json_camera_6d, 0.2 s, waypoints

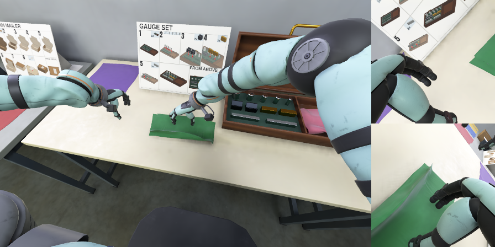R -10 -4 600, 3 60 80, -99 -10 11, 60, tips 12 3 105, 18 76 105, 3 76 105. L -233 -52 549, 3 59 80, -20 79 -58, 56, tips 13 -5 104, 18 -74 105, 3 -74 105. Base. Head 11 46. Camera 516, -2 -60 -80
{"right": {"position": [-0.010, -0.004, 0.600], "rotation": [-0.146, 0.794, -0.590, -0.989, -0.101, 0.110], "gripper": 0.060, "thumb": [0.012, 0.003, 0.105], "index": [0.018, 0.076, 0.105], "middle": [0.003, 0.076, 0.105]}, "left": {"position": [-0.233, -0.052, 0.549], "rotation": [0.980, 0.143, -0.139, -0.198, 0.792, -0.578], "gripper": 0.056, "thumb": [0.013, -0.005, 0.104], "index": [0.018, -0.074, 0.105], "middle": [0.003, -0.074, 0.105]}, "base": [0.000, 0.000, 0.000], "head": [0.201, 0.800]}

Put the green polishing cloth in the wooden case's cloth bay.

{"right": {"position": [-0.009, 0.004, 0.611], "rotation": [-0.146, 0.794, -0.590, -0.989, -0.101, 0.109], "gripper": 0.060, "thumb": [0.012, 0.003, 0.105], "index": [0.018, 0.076, 0.105], "middle": [0.003, 0.076, 0.105]}, "left": {"position": [-0.233, -0.052, 0.549], "rotation": [0.980, 0.143, -0.139, -0.198, 0.791, -0.578], "gripper": 0.057, "thumb": [0.013, -0.005, 0.104], "index": [0.018, -0.074, 0.105], "middle": [0.003, -0.074, 0.105]}, "base": [0.000, 0.000, 0.000], "head": [0.200, 0.800]}
